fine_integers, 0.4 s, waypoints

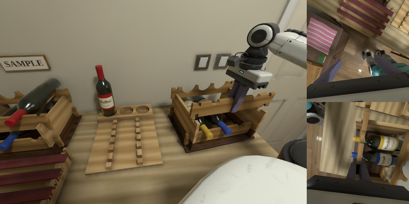R 226 -571 200, 0 0 -100, 87 -50 0, 12. L 320 300 359, 0 0 -100, 0 -100 0, 128. Base. Head -43 34. Camera 135 -60 510, 61 -56 -56, -68 -73 0
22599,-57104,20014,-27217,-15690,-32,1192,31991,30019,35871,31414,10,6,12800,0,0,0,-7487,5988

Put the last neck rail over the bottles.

22621,-57021,18631,-27145,-15645,19,0,31990,30035,35859,31414,10,7,12800,7,-12,-1,-7481,5987
